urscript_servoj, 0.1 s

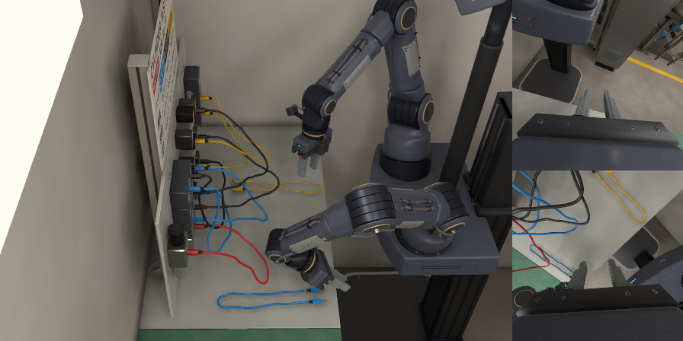R joints -50 27 -13 101 -10 58 88, 383 20 241, 8 9 -99, -70 -71 -12, 40. L joints 20 46 12 100 -31 87 -148, 301 286 77, -76 6 -65, -13 96 24, 23. Torso joints 570. Base. Camera 554 1254 1466, -2 -71 -71, -100 2 0
servoj([-0.8672, 0.4675, -0.2207, 1.7696, -0.1806, 1.0196, 1.5330]) # right
rq_move(162) # right
servoj([0.3569, 0.8045, 0.2113, 1.7511, -0.5375, 1.5233, -2.5776]) # left
rq_move(201) # left
set_torso([0.570])
set_base([0.000, 0.000, 0.0000])

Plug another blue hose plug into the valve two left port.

servoj([-0.8777, 0.4930, -0.2111, 1.8009, -0.1269, 0.9783, 1.5993]) # right
servoj([0.3321, 0.8963, 0.2152, 1.5840, -0.5819, 1.5947, -2.6548]) # left
set_base([0.000, 0.000, -0.0002])
